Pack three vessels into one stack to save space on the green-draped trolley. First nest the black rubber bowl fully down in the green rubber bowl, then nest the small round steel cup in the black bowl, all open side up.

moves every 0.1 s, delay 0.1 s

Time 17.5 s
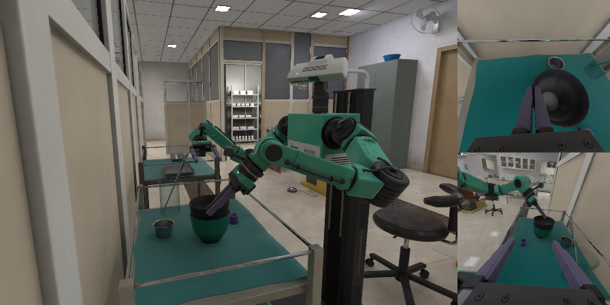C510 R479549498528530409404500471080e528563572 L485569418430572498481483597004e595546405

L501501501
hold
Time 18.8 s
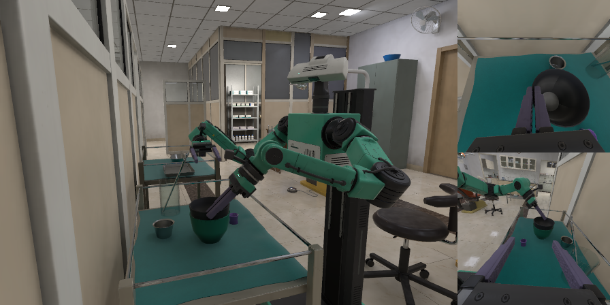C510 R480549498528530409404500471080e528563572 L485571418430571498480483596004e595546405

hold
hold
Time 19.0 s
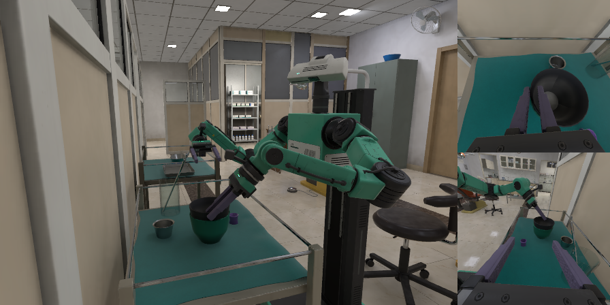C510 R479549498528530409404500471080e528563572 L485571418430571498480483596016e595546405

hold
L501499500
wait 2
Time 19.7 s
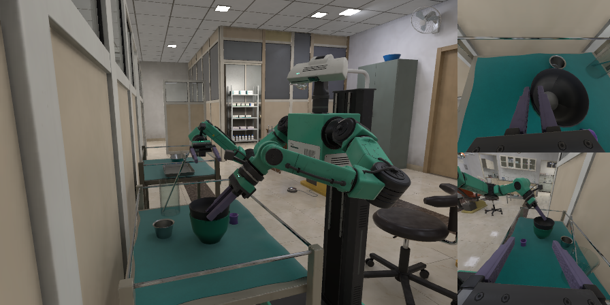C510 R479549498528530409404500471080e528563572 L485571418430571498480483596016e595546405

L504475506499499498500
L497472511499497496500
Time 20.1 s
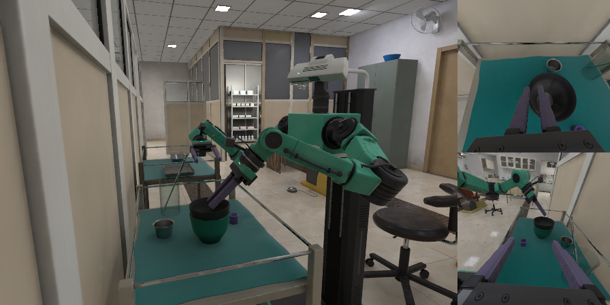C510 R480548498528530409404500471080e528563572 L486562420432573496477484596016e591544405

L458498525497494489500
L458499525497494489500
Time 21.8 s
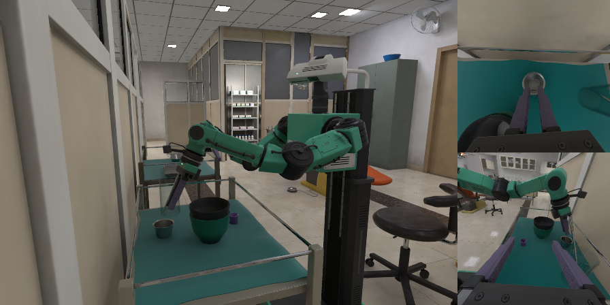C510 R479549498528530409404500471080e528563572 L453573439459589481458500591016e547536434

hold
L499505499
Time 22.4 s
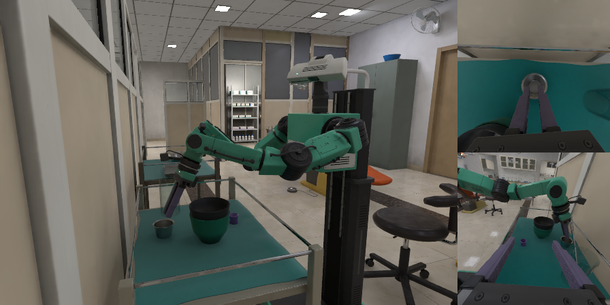C510 R479549498528530409404500471080e528563572 L451581438459589481458500591016e547537435

L495516496500500501521
L497508498
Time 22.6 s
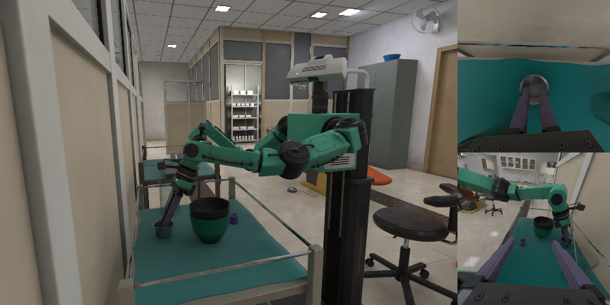C510 R479549498528530409404500471080e528563572 L449587437459589481458500591016e546536437

hold
L501500500
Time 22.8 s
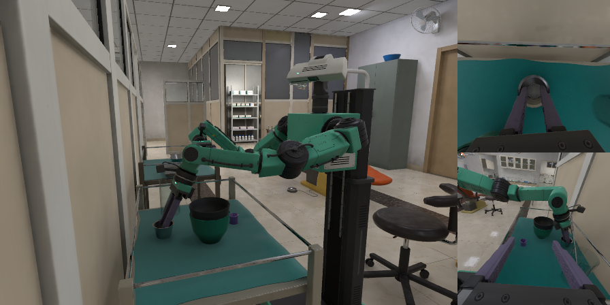C510 R479549498528530409404500471080e528563572 L448587437459589481459500591026e545536438

L500500499500500500500
hold
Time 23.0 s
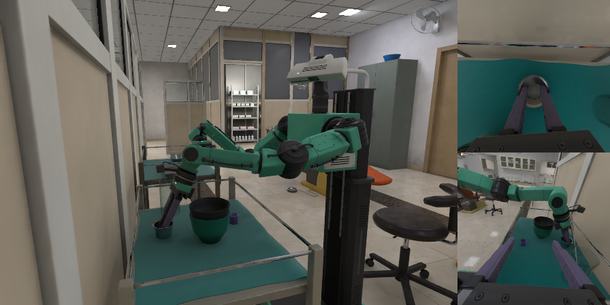C510 R480549498528530409404500471080e528563572 L448587437458589481459500591026e545536438

hold
L502500500
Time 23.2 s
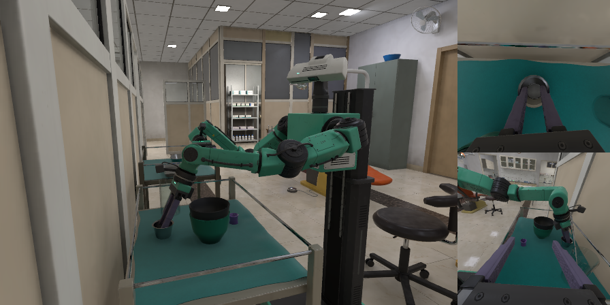C510 R479549498528530409404500471080e528563572 L448587437459589481459500591026e545536438

hold
hold
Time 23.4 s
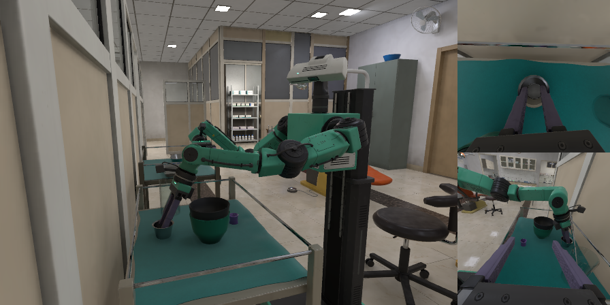C510 R479549498528530409404500471080e528563572 L448587437459589481459500591026e545536438

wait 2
L501498500
L501491500
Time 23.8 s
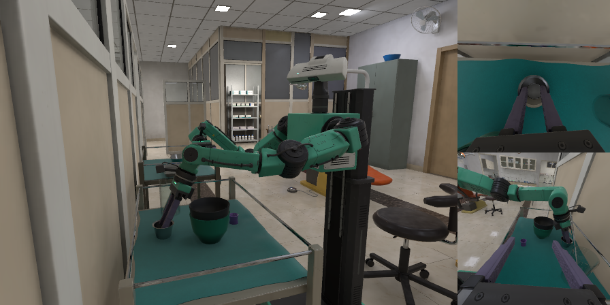C510 R479549498528530409404500471080e528563572 L448587437459589481459500591026e545536438

L501482500
L502466500
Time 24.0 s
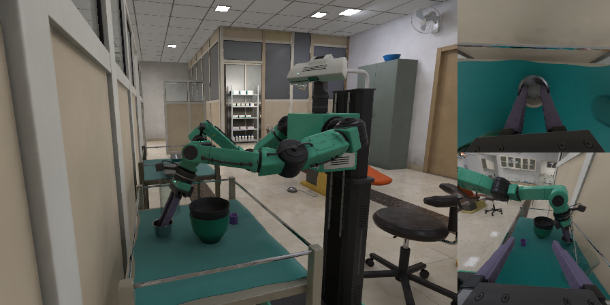C510 R479549498528530409404500471080e528563572 L448585437459589481459500591026e545535438

L502453500
L503447500
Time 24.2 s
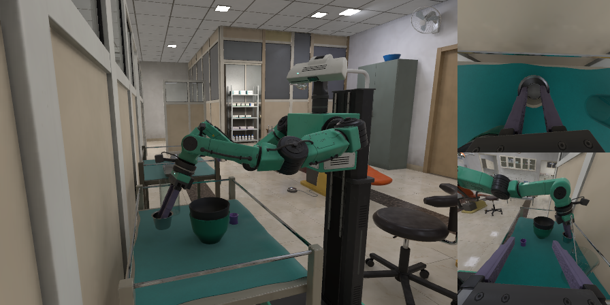C510 R479549498528530409404500471080e528563572 L448577436459589481459500591026e545533437

L506448500
L519456498500502500500
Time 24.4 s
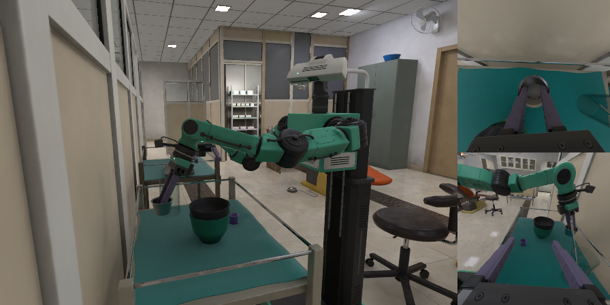C510 R479549498528530409404500471080e528563572 L448566436458589481459500591026e544528437

L534468495500504500500
L546484493500505500500
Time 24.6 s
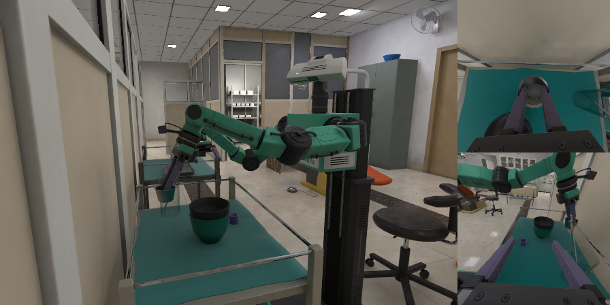C510 R479549499528530409404500471080e528563572 L453557436458589482461500592026e545525434

L552497492500506499500
L554503492500506499500
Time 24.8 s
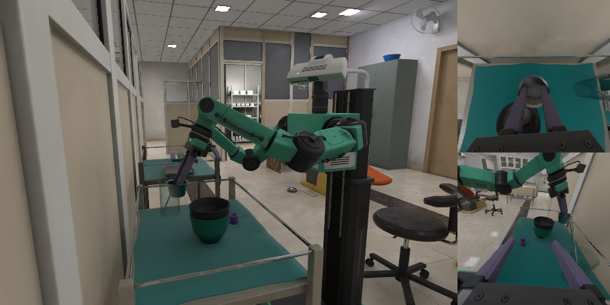C510 R479549498528530409404500471080e528563572 L463554434456588483464500593026e551528425

L551503493501505499500e534517473
L539503496501504498500e526511482
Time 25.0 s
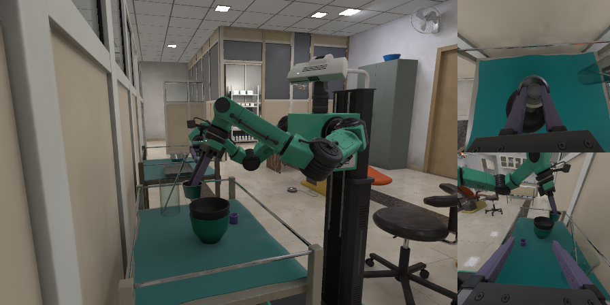C510 R479549498528530409404500471080e528563572 L475555432455588485468500595026e559532417

L525503497500503498500
L513502499
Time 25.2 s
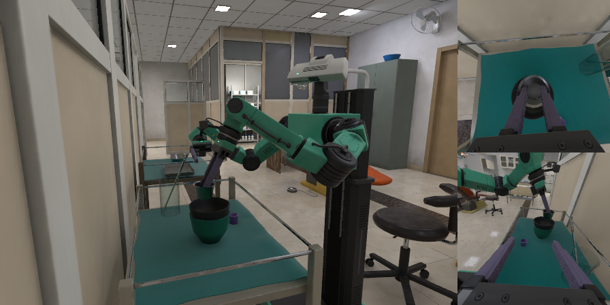C510 R480548498528530409404500471080e528563572 L482555432455589487471500596026e566535412

hold
hold
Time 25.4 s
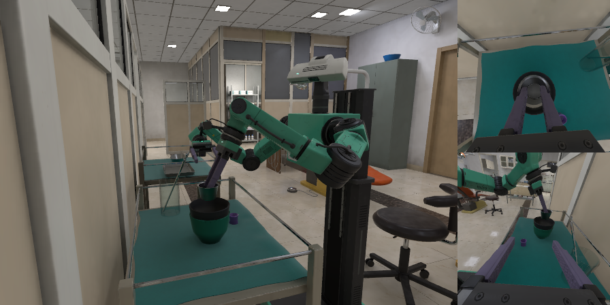C510 R479549498528530409404500471080e528563572 L484556431456589487472500596026e568535411

hold
hold
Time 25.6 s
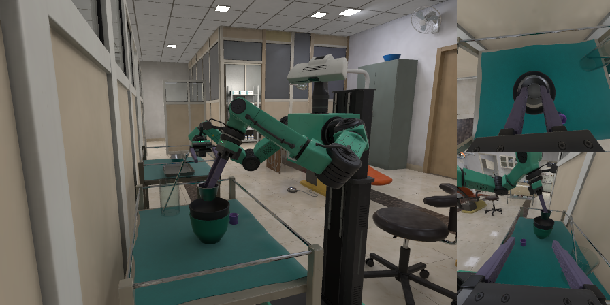C510 R479549498528530409404500471080e528563572 L484556431457589487472500596026e568535411

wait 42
L501506500
L501516499
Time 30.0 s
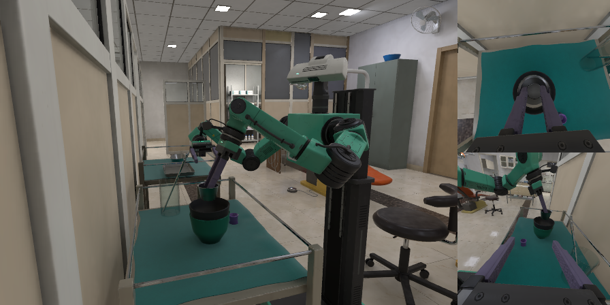C510 R479549498528530409404500471080e528563572 L484556431457589487472500596026e568535411

L501529499
L501539499
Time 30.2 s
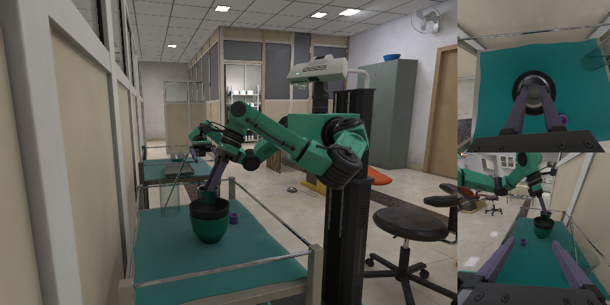C510 R479549498528530409404500471080e528563572 L484559431457589487472500596026e569536411

L501542500
L501537500
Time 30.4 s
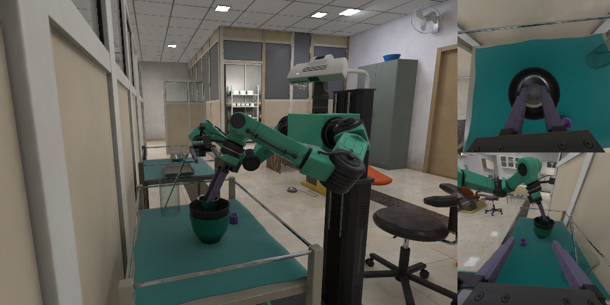C510 R479549498528530409404500471080e528563572 L484568431457589487472500596026e571539410

L502527501
L502516500
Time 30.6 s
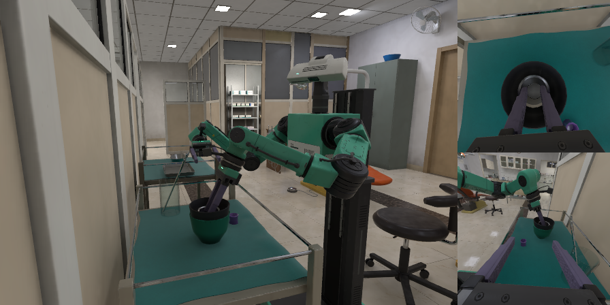C510 R479549498528530409404500471080e528563572 L484578431457589487472500596026e574543410

L501506500
hold
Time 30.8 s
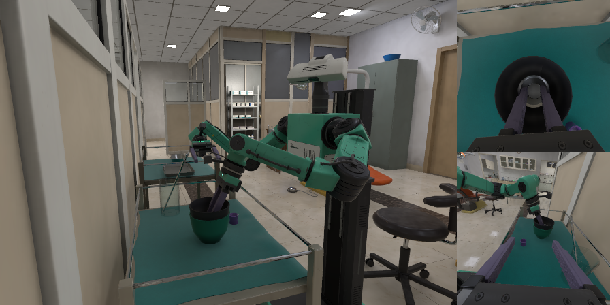C510 R479549498528530409404500471080e528563572 L484580431456589487472500596026e574543410

hold
hold
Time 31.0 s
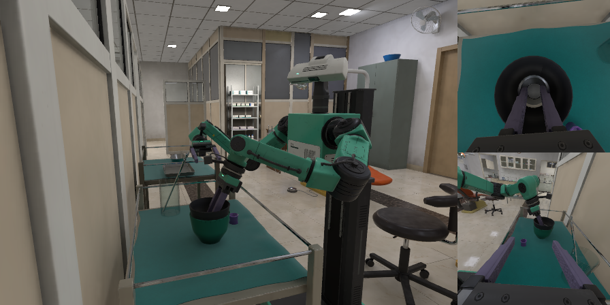C510 R480549498528530409404500471080e528563572 L484580431456589487472500596026e574543410

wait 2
L501502500500500500490
L501502500500500500490
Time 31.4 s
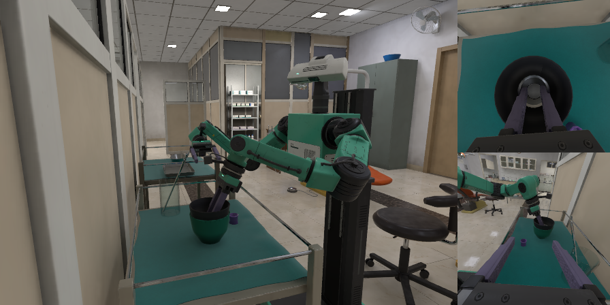C510 R480549498528530409404500471080e528563572 L484580431456589487472500596026e575543410

L501501500500500499490
hold
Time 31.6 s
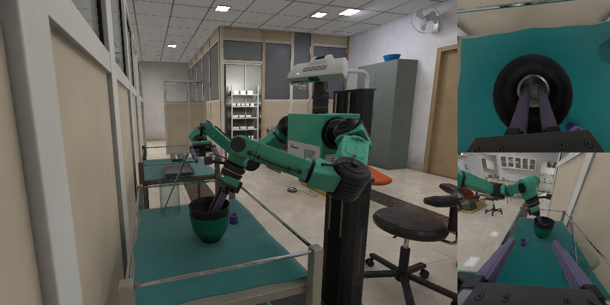C510 R479549498528530409404500471080e528563572 L484581431456589487472500596016e575543410

L502494501
L504487502
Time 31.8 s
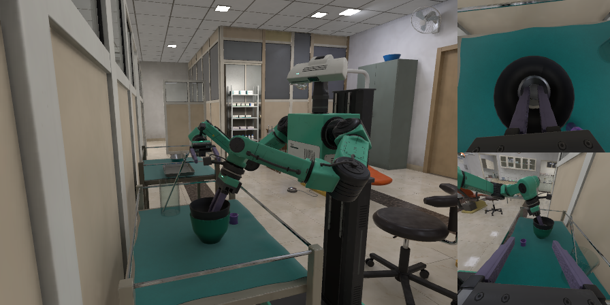C510 R479549498528530409404500471080e528563572 L484581431457589487472500596016e574543410

L507476502
L510463503500500501497
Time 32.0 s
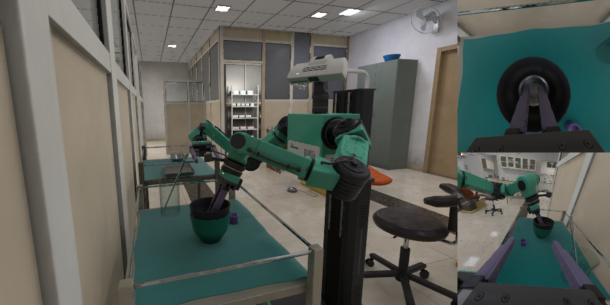C510 R479549498528530409404500471080e528563572 L485577431457589487472500596016e574543410

L513454504499500503519
L514450505498500506500
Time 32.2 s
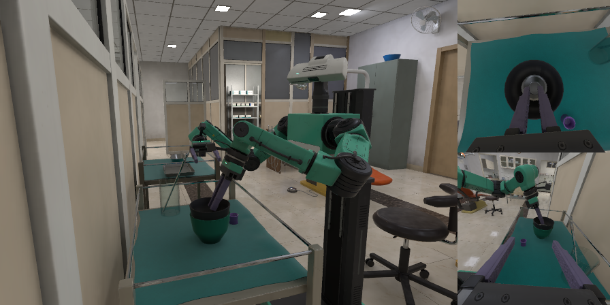C510 R479549498528530409404500471080e528563572 L487568432455588487472500596016e574540409

L514450504497500510540
L514452504496500514533
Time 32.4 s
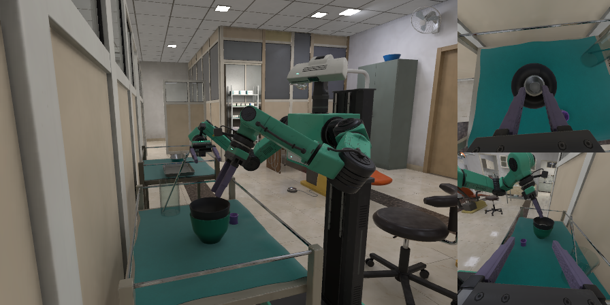C510 R479549498528530409404500471080e528563572 L490555433448584485472500596055e576536407

L512460504496500513525
L509472503497500509500
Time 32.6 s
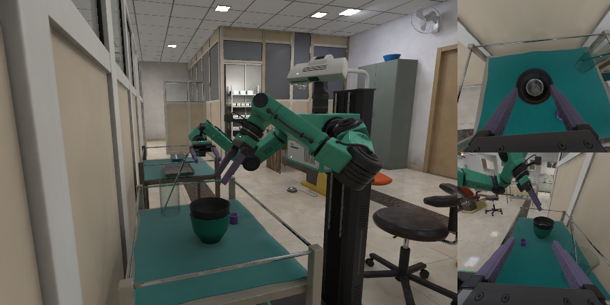C510 R480548498528530409404500471080e528563572 L493546434439578482472500596080e579533405

L505485501498500505500
hold
